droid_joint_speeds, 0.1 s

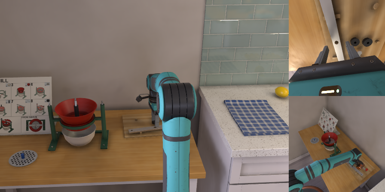R joints 8 6 106 0 68 82, 688 -89 63, 0 0 -100, 100 0 0, 55. Camera -682 284 902, 88 -20 -44, -23 -97 0

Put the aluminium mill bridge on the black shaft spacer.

[0.00, 0.04, 0.07, 0.00, -0.12, 0.00, 0.50]
